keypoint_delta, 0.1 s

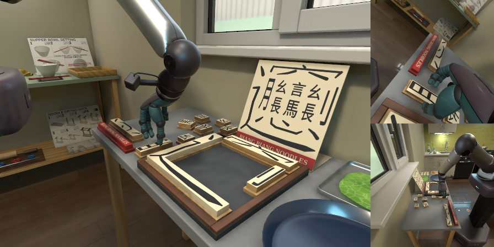R -87 240 553, 0 100 0, -60 0 80, 41, tips 15 19 125, 24 74 126, 7 75 125, -10 40 66, -21 39 60. Base. Camera 288, 0 35 94, 100 1 0

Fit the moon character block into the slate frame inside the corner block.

R500511501498500504503500497t500500500i500500500m500500500r500500500l500500500
